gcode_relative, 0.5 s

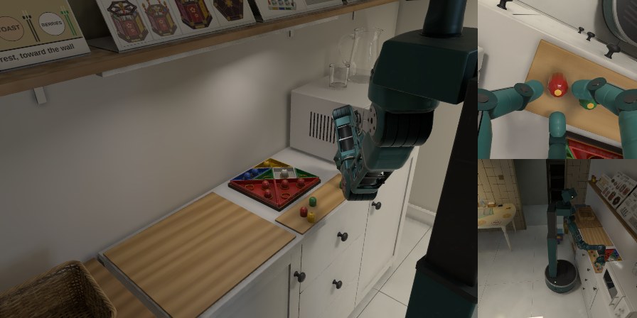R 428 -347 862, 0 0 -100, -4 100 0, 34, tips 0 -25 153, 22 13 152, -21 12 153. Base. Camera -306 685 1568, 71 -52 -47, -60 -80 -4

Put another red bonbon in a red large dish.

G91 G1 X-0.6 Y0.1 Z-22.7 A0.0 B0.3 C-0.3 S33.5
